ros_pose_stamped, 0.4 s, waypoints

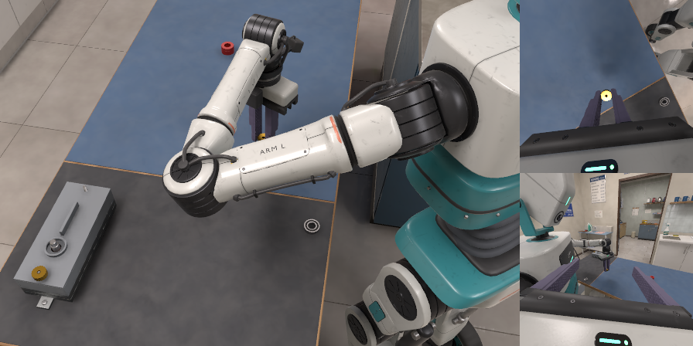R 275 -197 428, 16 97 -19, 97 -19 -16, 128. L 355 300 85, 0 1 -100, -90 -44 0, 23. Base. Camera -312 654 883, 57 -29 -77, -46 -89 0
right_pose: {position: {x: 0.2754, y: -0.1969, z: 0.4280}, orientation: {x: -0.627, y: -0.449, z: -0.448, w: 0.451}}
right_gripper: {position: 0.1280}
left_pose: {position: {x: 0.3548, y: 0.3003, z: 0.0852}, orientation: {x: -0.847, y: 0.531, z: 0.002, w: 0.002}}
left_gripper: {position: 0.0234}
base: {forward: 0.0000, left: 0.0000, turn_left: 0.000}

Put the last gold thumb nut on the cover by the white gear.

right_pose: {position: {x: 0.2753, y: -0.1968, z: 0.4281}, orientation: {x: -0.628, y: -0.449, z: -0.448, w: 0.451}}
left_pose: {position: {x: 0.3661, y: 0.3715, z: 0.1055}, orientation: {x: -0.942, y: 0.337, z: 0.002, w: 0.004}}
left_gripper: {position: 0.0000}
base: {forward: 0.0000, left: 0.0001, turn_left: 0.000}
